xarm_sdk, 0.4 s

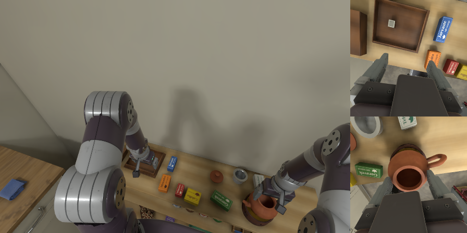R 373 -270 146, -1 0 -100, 0 -100 0, 84. L 385 281 149, 21 7 -97, -1 -100 -7, 94. Base. Camera 21 23 868, 69 21 -69, 29 -96 0
right.set_servo_cartesian([373.1, -269.9, 146.0, 179.9, 0.7, 0.0])
right.set_gripper_position(762)
left.set_servo_cartesian([384.7, 280.8, 149.1, -175.8, -12.1, -1.2])
left.set_gripper_position(850)
base.move(0.0, 0.0, 0.0)

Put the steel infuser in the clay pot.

right.set_servo_cartesian([381.5, -265.0, 172.9, 179.9, 0.6, 0.0])
left.set_servo_cartesian([384.9, 280.7, 149.1, -175.7, -12.1, -1.2])
base.move(0.0, 0.2, 0.0)
